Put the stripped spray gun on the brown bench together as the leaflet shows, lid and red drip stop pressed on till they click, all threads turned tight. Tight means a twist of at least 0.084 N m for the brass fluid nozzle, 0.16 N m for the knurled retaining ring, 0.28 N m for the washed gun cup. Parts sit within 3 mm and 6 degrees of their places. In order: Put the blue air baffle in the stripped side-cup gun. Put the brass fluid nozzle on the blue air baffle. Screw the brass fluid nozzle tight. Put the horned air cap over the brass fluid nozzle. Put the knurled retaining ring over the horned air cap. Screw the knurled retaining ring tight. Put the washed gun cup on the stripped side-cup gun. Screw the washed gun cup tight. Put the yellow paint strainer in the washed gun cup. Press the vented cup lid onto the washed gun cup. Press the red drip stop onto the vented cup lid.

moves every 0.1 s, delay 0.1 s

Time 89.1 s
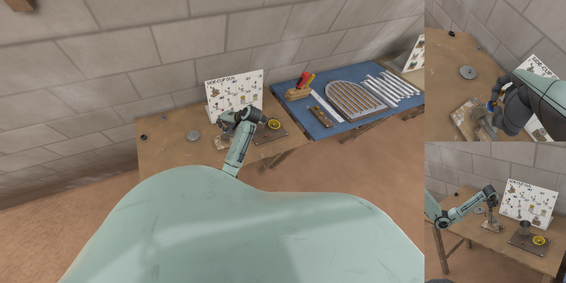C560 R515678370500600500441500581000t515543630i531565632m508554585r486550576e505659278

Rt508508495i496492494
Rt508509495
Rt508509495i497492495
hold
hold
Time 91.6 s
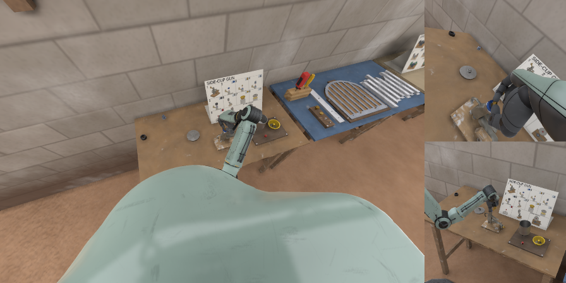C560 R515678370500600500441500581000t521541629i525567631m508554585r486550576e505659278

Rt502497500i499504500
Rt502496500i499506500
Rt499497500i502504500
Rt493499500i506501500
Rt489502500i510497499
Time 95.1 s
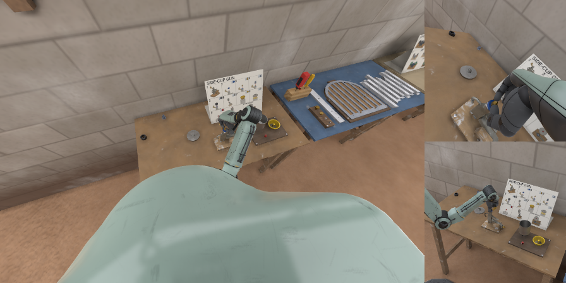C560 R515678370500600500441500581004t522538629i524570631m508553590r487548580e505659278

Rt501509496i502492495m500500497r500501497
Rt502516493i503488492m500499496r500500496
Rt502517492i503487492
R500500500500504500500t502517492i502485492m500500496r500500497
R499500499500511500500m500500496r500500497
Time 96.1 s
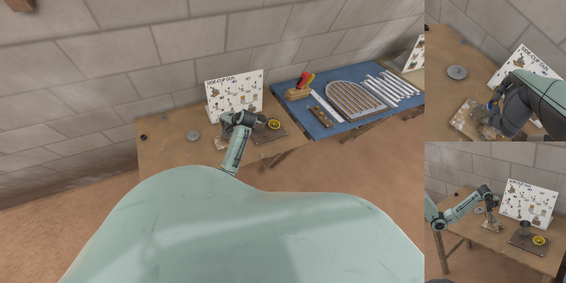C560 R516678370500600500470500595000t520541628i526567630m508552579r486549571e500662271

R499500499500518499500
R499500499500518499500t507516492m500501498r500501498
R499500499500518500500
R499501499500518500500m500502499r500501499
R499501499500519500500
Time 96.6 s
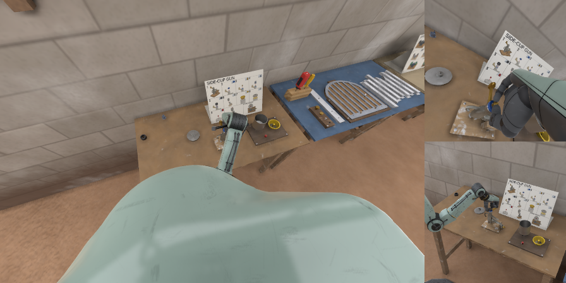C560 R515678369500600500504500600000t519541628i526567631m508553576r486551568e496663267

R499501499500519500500
R498501499500518499500
R498501498500518499500
R498501498499519500500
R498501499499519500500
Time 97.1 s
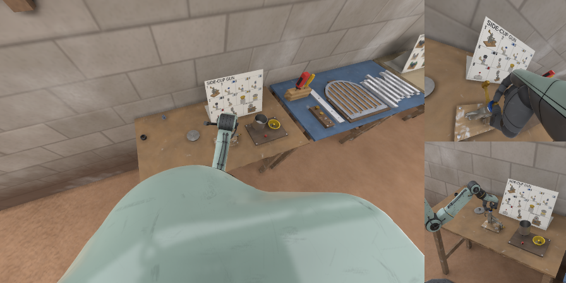C560 R515678369500600501538499593001t518541628i526568631m508554576r486551568e493663266

R499501499500519500500t510516492
R499501498500519500500
R499501498499519500500
R499501498499515500500
hold
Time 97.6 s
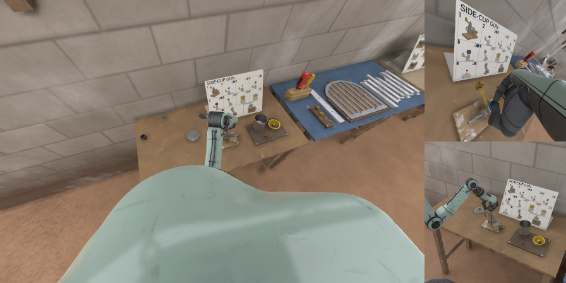C561 R515678369500600500567500574001t520542628i526569631m508554576r486551568e491663269

R500501498
Rt503513493i502484490
hold
R500500499500500500500
hold
Rt502515493i502482489
hold
R500500500
R500500499
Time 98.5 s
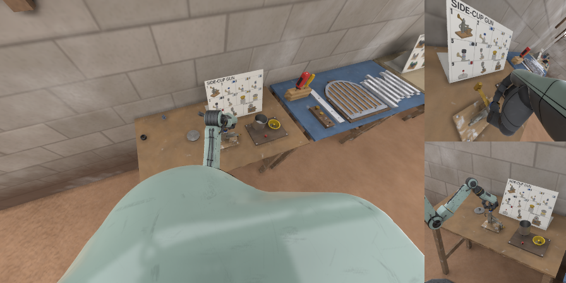C561 R515678369500600500569500572000t524543628i526567631m508554576r486551568e491663269

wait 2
Rt502511495i501488493
Rt501503499i500496498
Rt500499500i501500500
Ri501502500
Rt498494502
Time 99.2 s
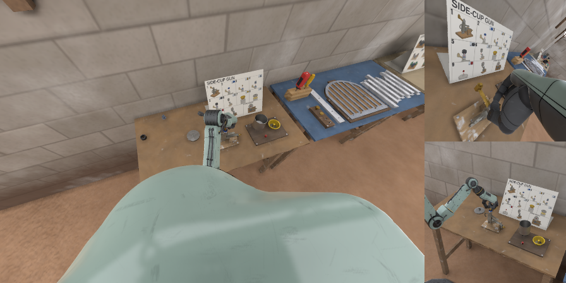C561 R514678369500600500569500572000t525546627i526566631m508554576r486551568e491663269

Ri500502500
Rt500495500i500504500
Rt500493500i499510499m500499504r500499504
Rt499495500i498508499m500499507r500499506
Rt498498501i498504500m500500507r500499506
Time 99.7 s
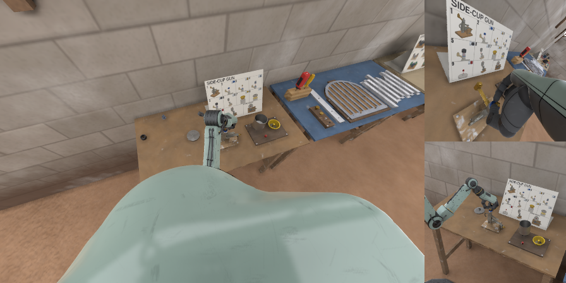C560 R514678369500600500569500572008t524537628i525574631m508554578r486551570e491663269

R501500500m500500507r500499506
R503500499t499501500m500499506r500499506
R505500498500497500500i500499500m500499505r500499505
R503500499499483500500r500499503
R501500500499469500500
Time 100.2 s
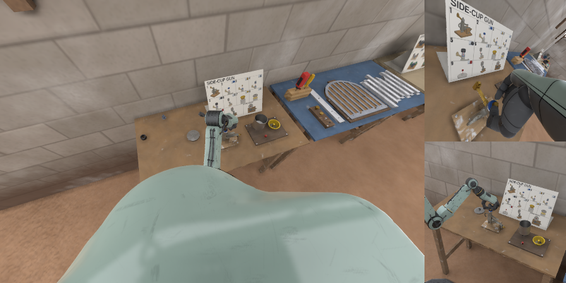C560 R516678369500600500565500576008t522537629i524576631m508553588r487549579e492663268

R500500501500463500500
R500500502501462500500m499500501
R500500502501462501500
R500499501501466501500
R500500501500480500500
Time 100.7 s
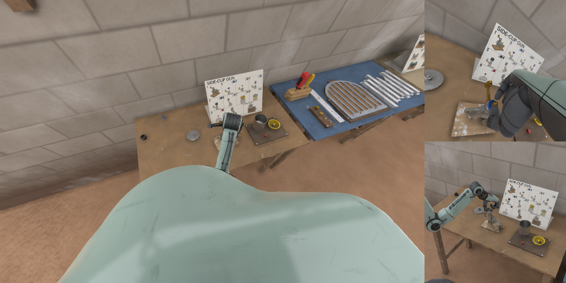C560 R516678369500600500501500600008t522537629i524576631m508553590r487548580e498663269

R500501500
hold
hold
hold
Rt500499500i500499500
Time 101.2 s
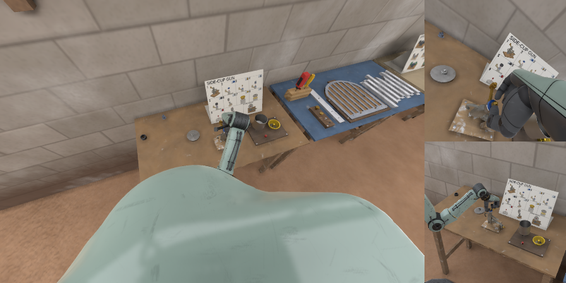C560 R516678369501600499489501599008t522537629i524576631m507553590r487548580e498662269

Rt500503500i500496500
Rt500504500i500495500
Ri501495500
Rt500498500i501494500
Ri501495500
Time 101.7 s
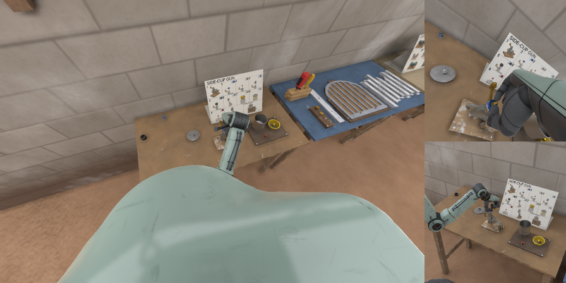C560 R516678369501600499490501599003t522540629i524571631m507553590r487548580e498662269

Rt500499499i500499499
Rt501507497i501494496m500500498r500500498
Rt502514494i502489493m501500496r500500496
Rt502517492i503486491
Rt502515493m500500496r500500496
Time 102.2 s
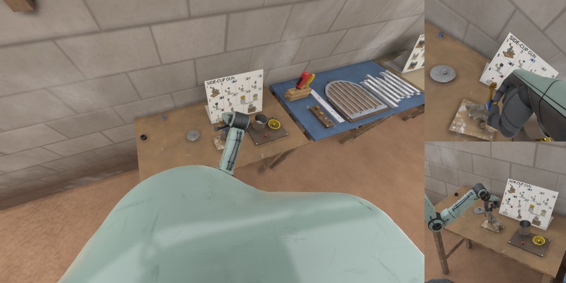C560 R516678369500600499490501599000t522541628i525568630m508553586r487548576e498662269

R500500500501505500500t502516493i503485492m500500496r500500497
R500500500501512500500i503485491m500500496r500500497
R500500500500516500500m500500496r500501497
R500501500500518500500t503516492m500500496r500501497
R499501499500518500500
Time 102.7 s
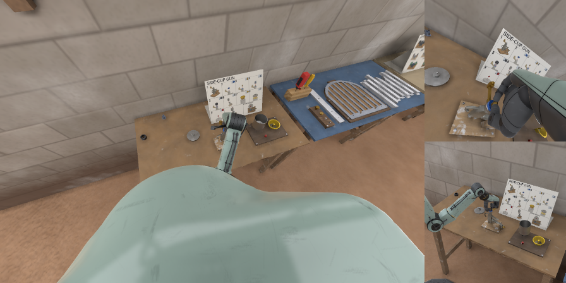C560 R516678369500600500509500600000t521541628i526567631m508553581r487549572e496663267

R498501499500518500500m500500497r500501497
R498501499500518500500
R499501499500518500500m500501498r500501498
R499501500499518500500
R499501499499519500500t507516492m500501499r500501499
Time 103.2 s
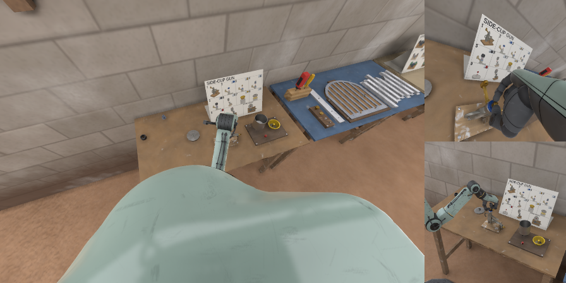C560 R516678369500600500542500591000t518541628i527568631m508553577r487551568e493663267

R499501499500519500500
R499501499500518500500
R499501499500518500500t510516491
R499501499499519500500
R499501499499519500500
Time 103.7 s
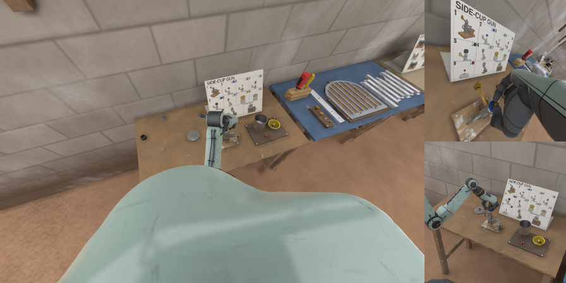C560 R515678369500600501571500571000t516541628i527568631m508554576r486551568e491663270

R499502499499518500500
R499502499500518500500t509516493i501484490
R499501498500518500500
R499501498499518500500
R500501497499518500500t503515493
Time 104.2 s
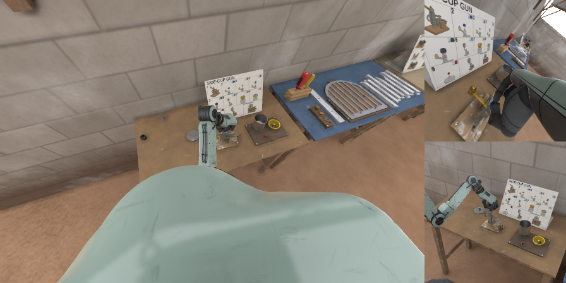C561 R515678369500600501591500542000t521542628i525568631m508554576r486551568e489660276

R500501496499513500500
R500501496499506500500
hold
hold
R500499498500500500500
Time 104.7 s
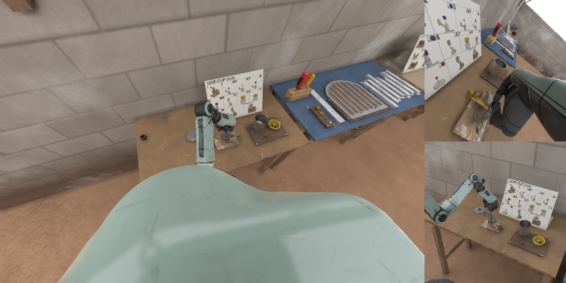C561 R515678369500600500596500528000t519543628i525566630m508554576r486551568e488659280

hold
R501499498t506516492i503487493
Rt506516492i502490495
R501500499
R500500499t506517491i502489494
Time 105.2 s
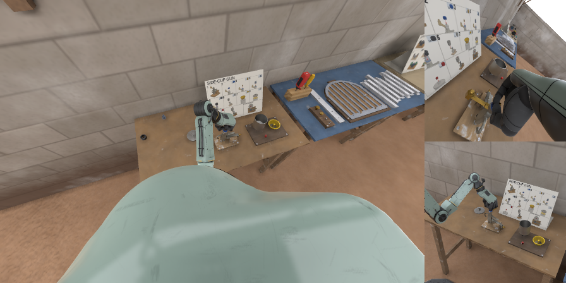C561 R514678370501600500596500527000t519545628i526559627m508554576r486551568e488659280

Rt506518491i502488494
hold
Rt505519490i502487492
Rt506519490
R501500500500500500500
Ri503488491
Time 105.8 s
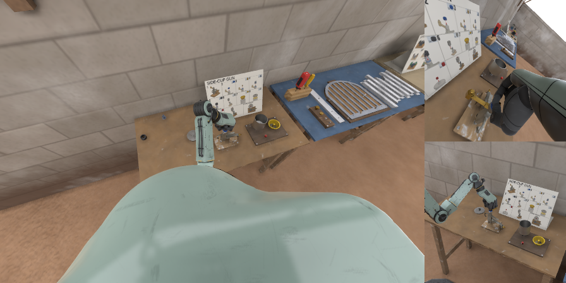C560 R514677370501600500596499527000t519546629i526559629m508554576r486551568e488659281

hold
Rt505517490
hold
Rt506516490i504489491
Rt505509493i502497495m500500502r500499503
Rt504496499i500511500m500498508r500499506
Rt502488502i499518502m500496511r500497511
R501499501t501487502i497518503m500498510
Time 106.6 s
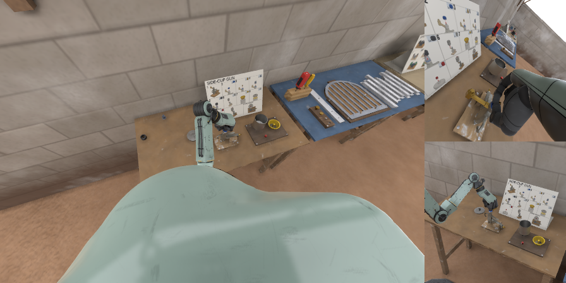C560 R514677370501600500596499527000t522543628i526568629m508551583r487549574e488659281

Rt500491501m500501506r500499506
Rt501498499
Ri499500500
hold
Rt500501500
Ri500499500
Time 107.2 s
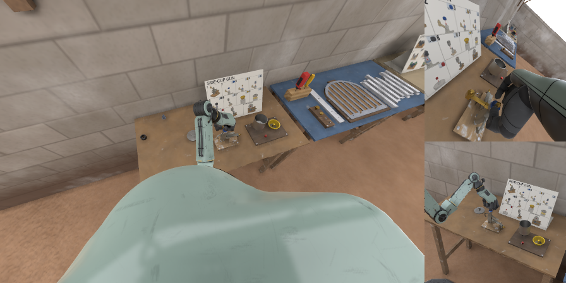C560 R514677370501600500596499527011t522535628i524578630m508552589r487548580e488659281

hold
hold
Rt500501500i500499500
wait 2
R500498500t500499500i499501500
R501490497t500495500i499505500
R500481497500499501500t500492500i499507500
R486480505500495501500i499506500
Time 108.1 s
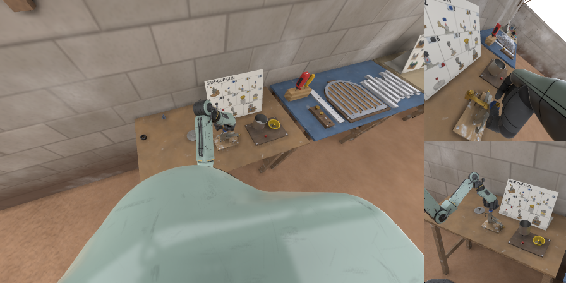C560 R514674369500600500596500528013t522533628i523579630m508552589r487548580e488659282

R469484515499490500500
R458488521499487500500
R453492524500486500500
R452493524500486500500
R453493523500487501500
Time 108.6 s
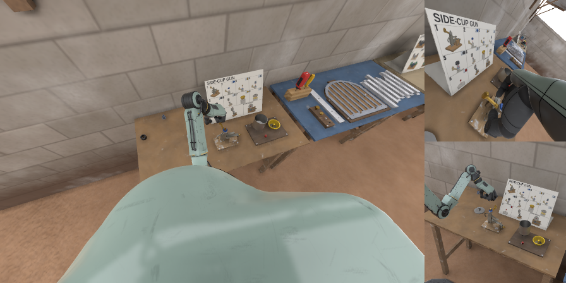C561 R495667379501600500588500547021t522528628i523584630m508552589r487548580e481654290

R453493524501487501500
R453494524501486501500
R453494524501486501500
R452495524500486501500
R452495524500486501500
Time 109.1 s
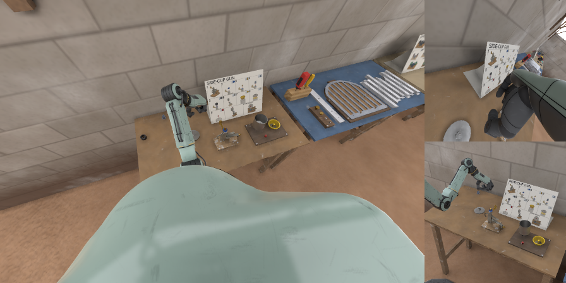C560 R466663395500600499571500570021t522528628i523584630m508552589r487548580e471648299

R453495524501486501500
R453496524501487501500
R453497524501487501500
R453497524501486501500
R453497524501486501500
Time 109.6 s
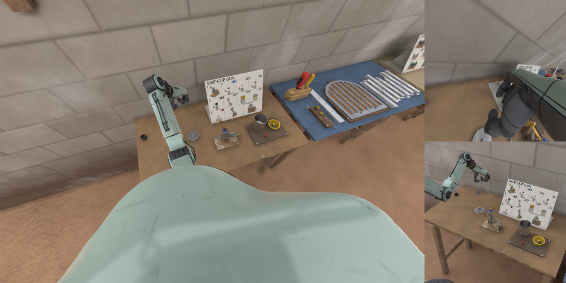C560 R442662407500600499553501585021t522528628i523584630m508552589r487548580e460637308

R453496524501486501500
R453496524501486501500
R455496523501487501500
R460496521501489501500
R468496516501491501500
